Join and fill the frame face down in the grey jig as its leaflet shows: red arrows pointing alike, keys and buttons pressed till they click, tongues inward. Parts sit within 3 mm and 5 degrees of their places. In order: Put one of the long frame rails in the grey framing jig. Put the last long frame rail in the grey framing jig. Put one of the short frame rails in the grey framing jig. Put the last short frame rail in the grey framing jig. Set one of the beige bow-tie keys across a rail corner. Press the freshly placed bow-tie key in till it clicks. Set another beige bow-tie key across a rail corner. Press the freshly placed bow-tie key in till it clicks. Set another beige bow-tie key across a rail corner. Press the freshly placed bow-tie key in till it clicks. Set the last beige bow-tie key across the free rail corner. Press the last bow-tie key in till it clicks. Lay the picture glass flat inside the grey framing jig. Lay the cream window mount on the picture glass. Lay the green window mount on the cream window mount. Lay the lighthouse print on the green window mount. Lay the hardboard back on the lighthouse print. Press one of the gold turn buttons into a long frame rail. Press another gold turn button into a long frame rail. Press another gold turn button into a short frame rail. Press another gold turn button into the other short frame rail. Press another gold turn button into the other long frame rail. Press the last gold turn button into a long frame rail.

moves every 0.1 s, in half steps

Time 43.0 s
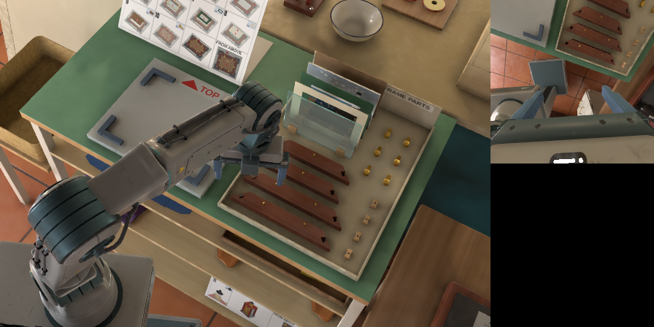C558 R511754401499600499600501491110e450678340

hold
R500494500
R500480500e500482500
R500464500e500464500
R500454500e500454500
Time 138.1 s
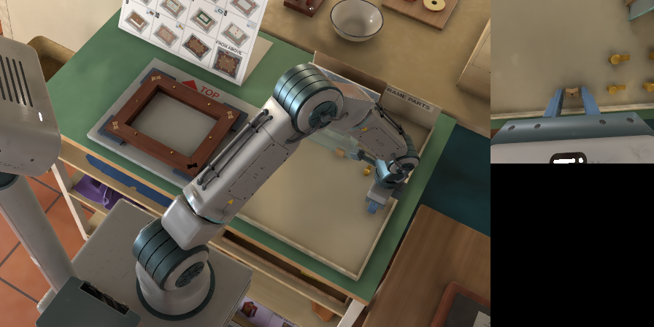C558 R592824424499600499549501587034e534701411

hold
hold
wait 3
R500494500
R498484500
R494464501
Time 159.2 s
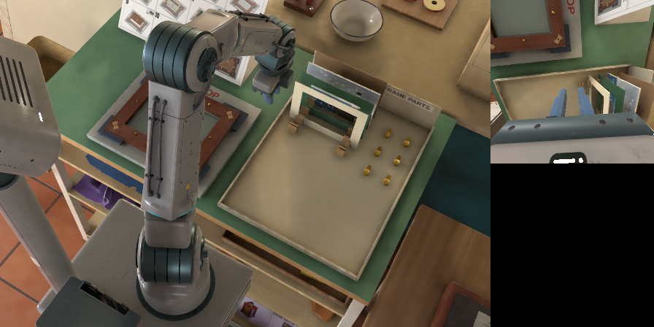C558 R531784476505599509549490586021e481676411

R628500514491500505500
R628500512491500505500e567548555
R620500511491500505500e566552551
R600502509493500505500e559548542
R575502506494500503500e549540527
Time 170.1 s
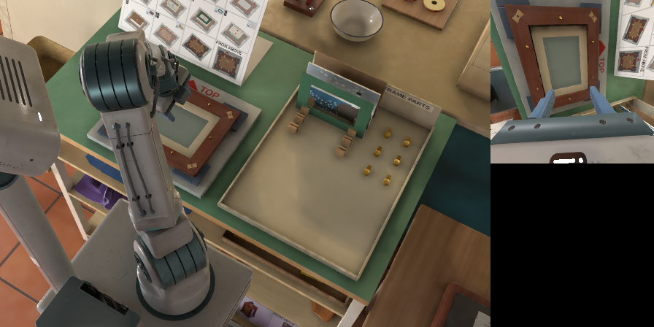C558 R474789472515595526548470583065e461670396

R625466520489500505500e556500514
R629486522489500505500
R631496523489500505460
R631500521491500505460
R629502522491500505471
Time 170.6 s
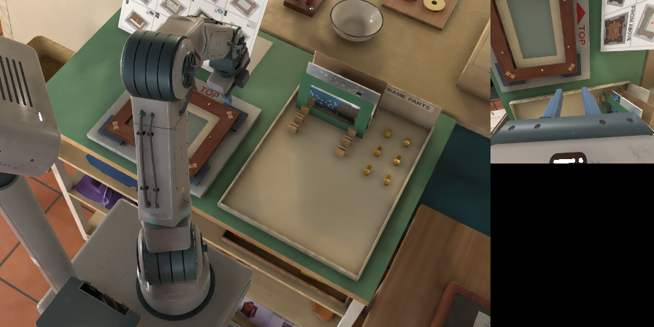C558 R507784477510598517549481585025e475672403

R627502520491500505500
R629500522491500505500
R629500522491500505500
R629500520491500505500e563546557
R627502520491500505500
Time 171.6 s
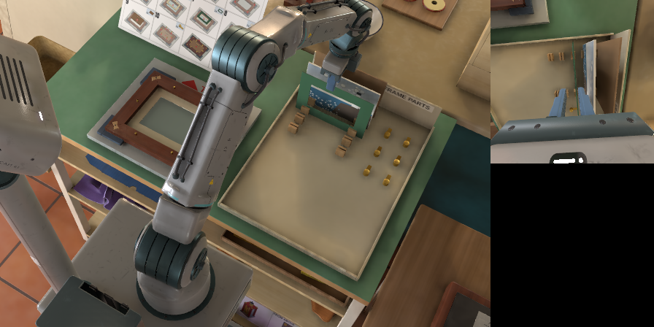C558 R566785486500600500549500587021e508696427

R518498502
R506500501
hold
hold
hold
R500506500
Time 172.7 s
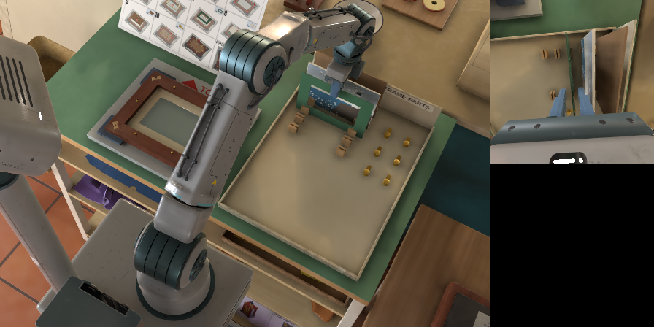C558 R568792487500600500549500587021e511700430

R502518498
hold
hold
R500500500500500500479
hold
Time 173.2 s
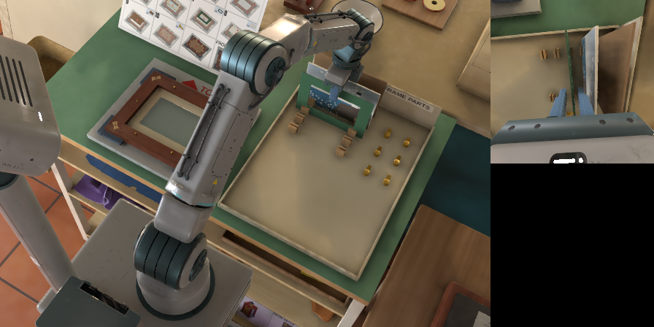C558 R569795486500600500549500587007e511701430

hold
hold
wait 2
R500494500
R500484500
R500462500
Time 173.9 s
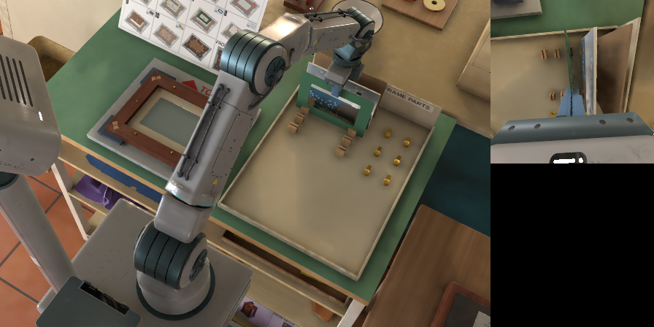C558 R569793486500600500549500587001e511700430

R500444500e487484493
R498434500
R492440501
R478456499502500498500
R459478497504500498500
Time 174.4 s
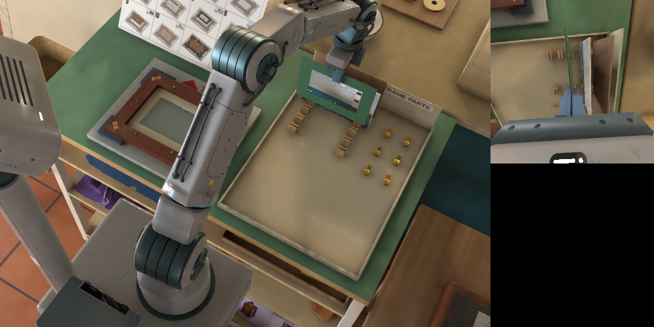C558 R566779486501600501550499587001e507695427

R427490496509500495500
R401496495513500492500
R380496493515500490500
R372498492515500490500
R370500493515502490500
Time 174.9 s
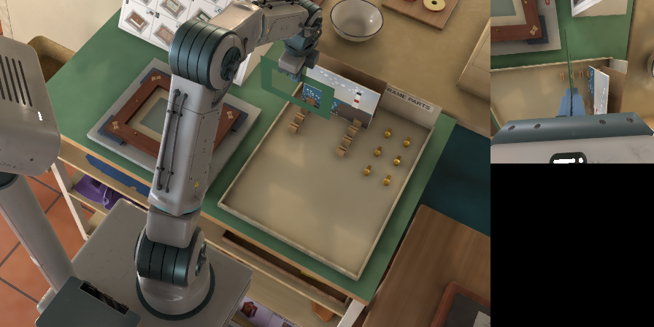C558 R539779485508599513549485586001e490680416

R372498492515502490500
R370498493515500490500e428466448
R370498493515500490500
R370498493515500490500
R372498492515500490500
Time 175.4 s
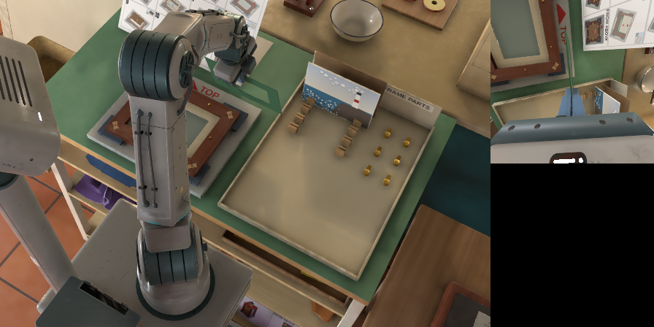C558 R506778484518595526547469582001e473672402

R372498492515500490500
R370498493515500490500
R372498492515500490500
R380502493515500490500e426504472
R401518495511500493500
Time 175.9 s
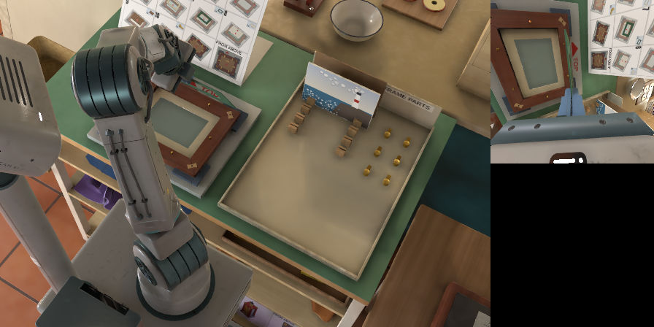C558 R475778482526589538544454577001e457670393

R425534496509500495500
R459544497
R481544496
R494530499
R498514500
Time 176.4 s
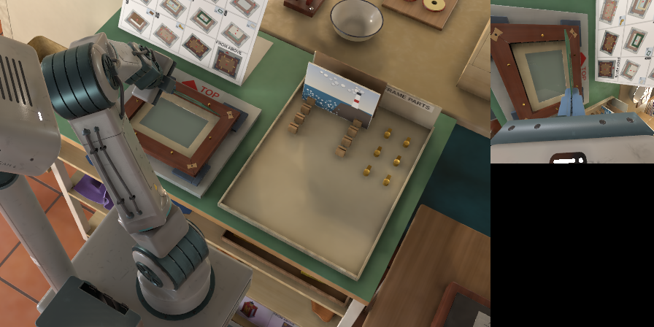C558 R467787482528587541543451576001e445674395

R500504500
hold
hold
hold
R500506500502500500500
R500512502
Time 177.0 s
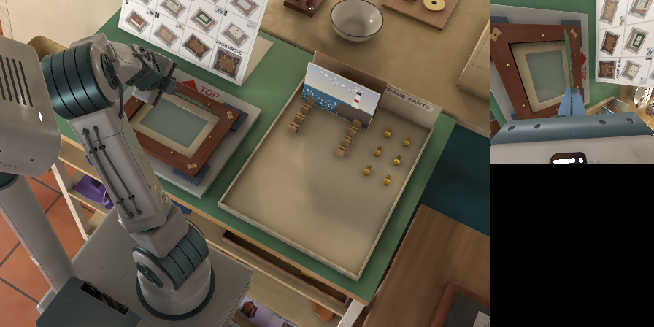C558 R467789482528587542543450575001e444675396

R500518502
R500518500
R496512502
R494504505
R498502504
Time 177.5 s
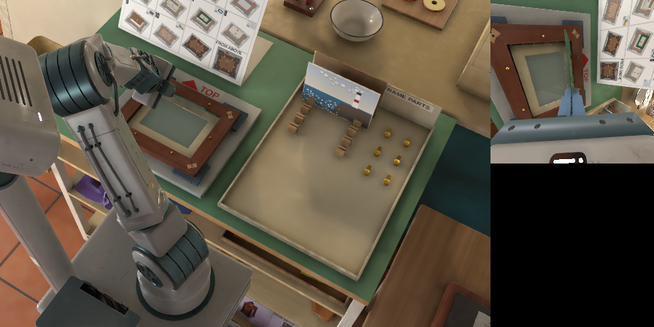C558 R466791483528587541543450575001e442676398

R504506500502498504500
R506508499
R508508501502498504500
R509506505
R507504507
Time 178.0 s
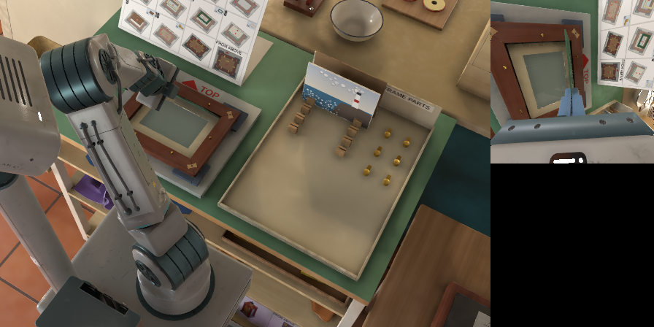C558 R468793483526587543543450575001e443677400

hold
hold
hold
R500500502500500500540
R500500502500500500540
R502500502500500500540
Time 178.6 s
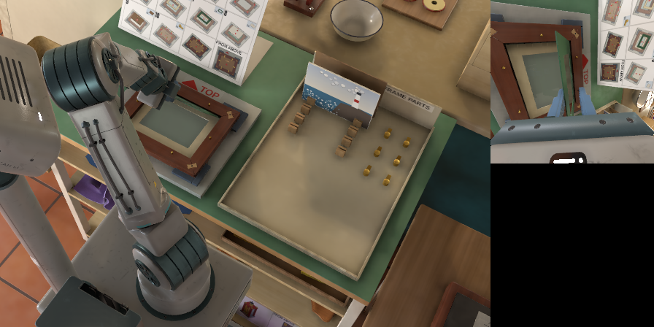C558 R468793484525587543543450575040e444677401

R502500500500500500525
hold
hold
R500500498
R498502496
R495508491498500500500
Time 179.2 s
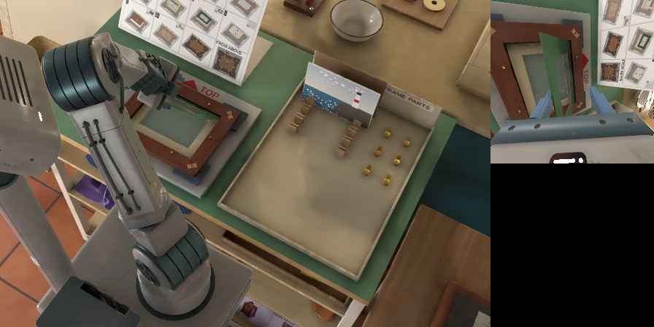C558 R468793484525587543543450575065e444677401

R490514483496500502500
R487522475494500505500
R484530470493500505500
R482538468491500505500
R482542470491500505500
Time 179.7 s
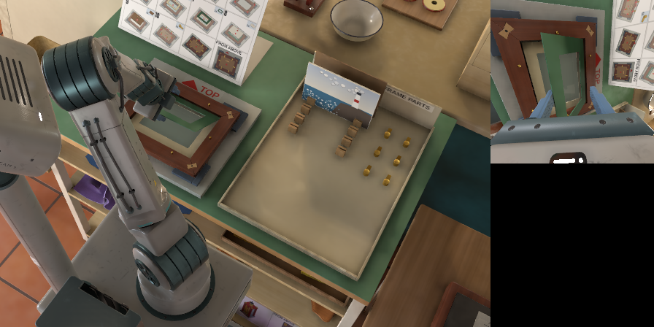C558 R464800478522590538545456578065e443677402

R485546476491500505500
R490548479491500505500
R492546483491500505500
R494540487493500505500
R495528493494500505500
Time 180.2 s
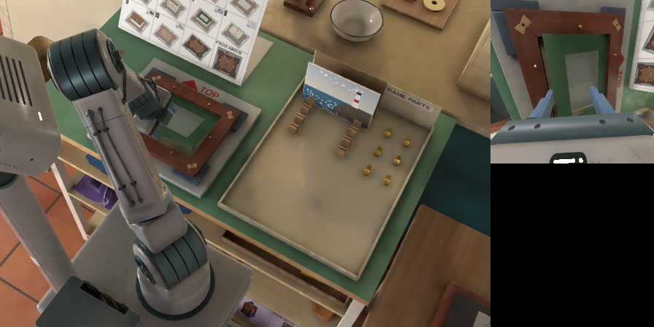C558 R461811473519593531546464581065e443681409

R498516496
R498508496
R497502492
R495500491
R495500491
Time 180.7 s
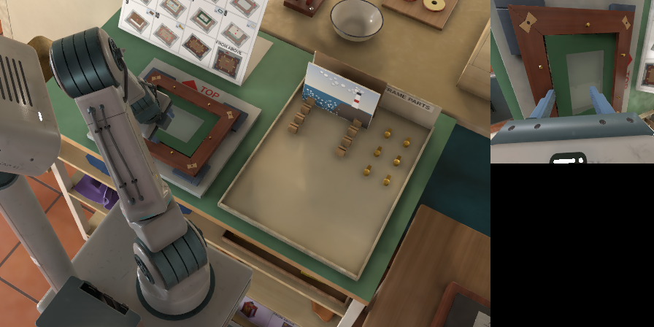C558 R460814471518594530547465581065e443682410

R497500494
hold
hold
R500494498
R500484498
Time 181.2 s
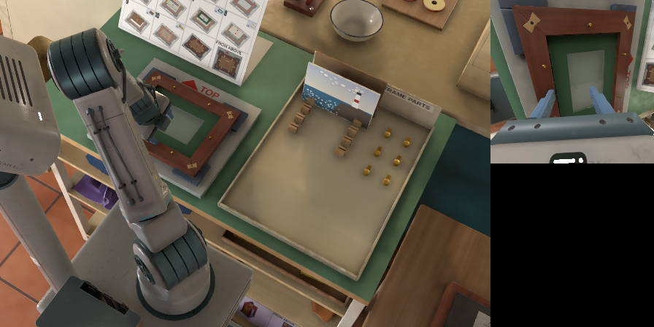C558 R460813470518594530547465581065e443682410

R502462500
R506440501498500500500
R523420505
R546408511496500502500
R577408519494500503500
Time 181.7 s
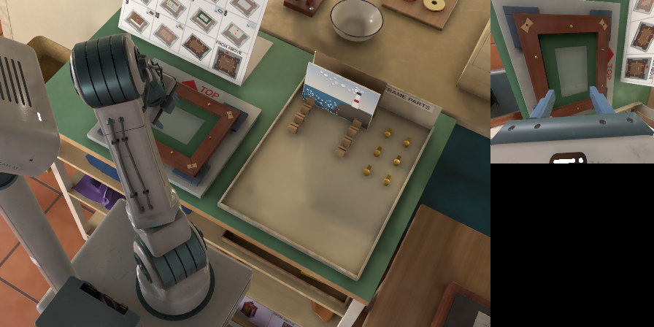C558 R466795472516595528547467582065e455673400

R601418525493500505500
R618442527491500505500
R626466528491500505500e552502514
R628486530491500505500
R628496530491500505460
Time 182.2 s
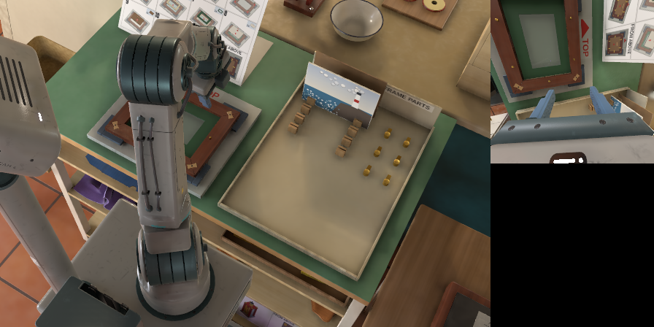C558 R496784478511597520549477584065e472670399

R628500530491500505460
R628502530491500505460
R626502530491500505500
R626500528491500505500
R628500528490500503500
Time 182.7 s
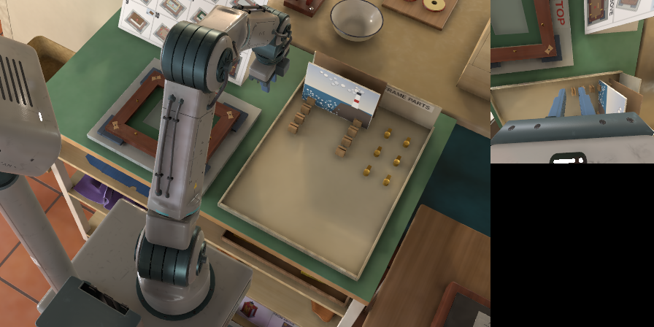C558 R529784485506599511549487586023e487678412

R628500528490500503500
R628502528491500505500
R626502528491500505500e571564554
R622502526493500505500
R612500528493500505500
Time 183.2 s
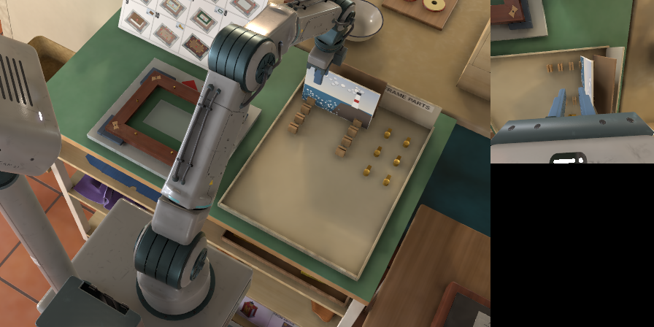C558 R561785492501600503550497587023e505693426

R593500520494500503500
R568500514496500502500
R537498508498500500500
R517498504
hold
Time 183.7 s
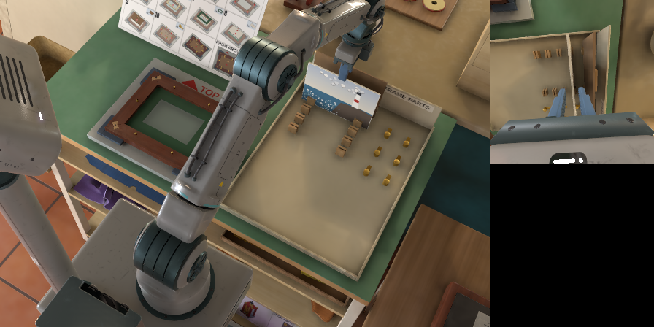C558 R573784494500600500549500587023e516705431

hold
hold
R500506502
R500516500
R500534500
R500544500
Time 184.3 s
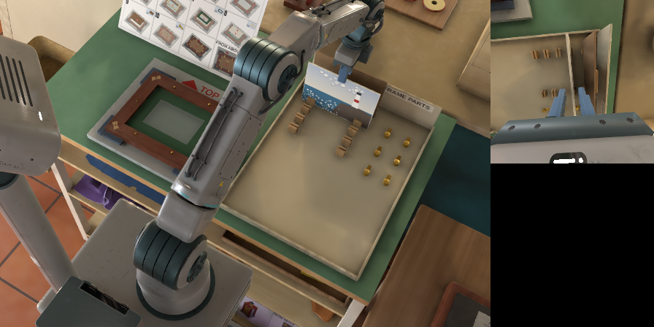C558 R573788495500600500549500587023e517706431

R500544500
R500532500
R500516500
hold
hold
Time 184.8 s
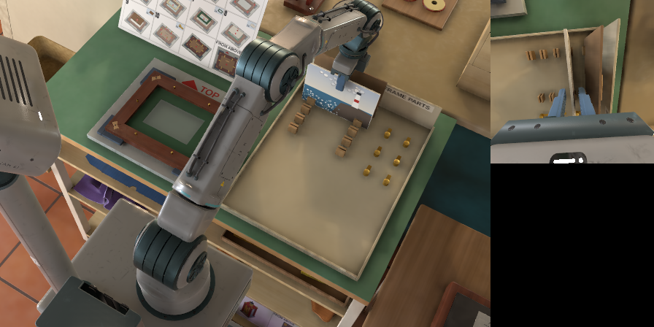C558 R573795495500600500549500587023e518708432

R500500500500500500477
hold
hold
hold
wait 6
R500494500
